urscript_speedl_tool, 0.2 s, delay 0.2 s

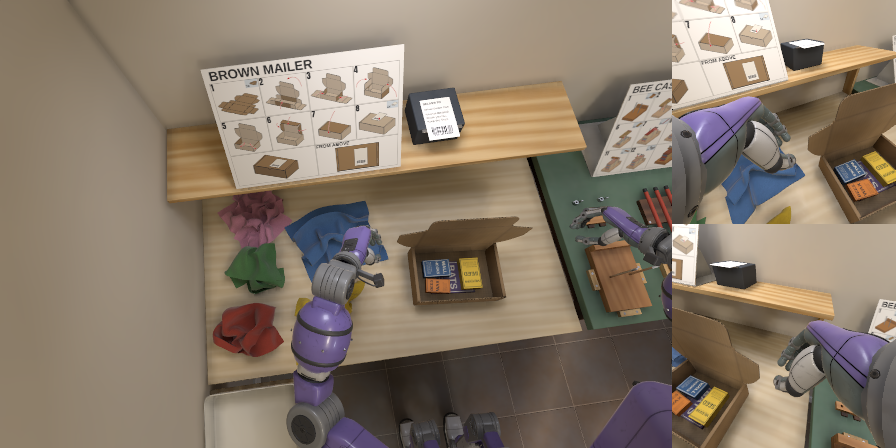R 584 942 294, -48 88 -2, -13 -5 99, 16, tips 15 33 123, 21 64 125, 4 64 125, -12 66 122. L 89 939 252, 47 88 4, 3 3 -100, 22, tips 15 -29 124, 21 -65 126, 4 -65 125, -12 -66 121. Base. Camera 1216, -1 95 32, 100 1 0

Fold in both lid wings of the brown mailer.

speedl(in_tool([0.011, 0.057, 0.119, -0.01, 0.62, 0.13]), a=5) # right
rq_move(197) # right
set_thumb([0.000, 0.000, 0.000]) # right
set_index([0.000, 0.000, 0.000]) # right
set_middle([0.000, 0.000, 0.000]) # right
set_ring([0.000, 0.000, 0.000]) # right
speedl(in_tool([0.009, -0.092, 0.123, -0.02, 0.60, -0.06]), a=5) # left
rq_move(196) # left
set_thumb([0.000, 0.000, 0.000]) # left
set_index([0.000, 0.000, 0.000]) # left
set_middle([0.000, 0.000, 0.000]) # left
set_ring([0.000, 0.000, 0.000]) # left
set_base([0.000, 0.000, 0.00])
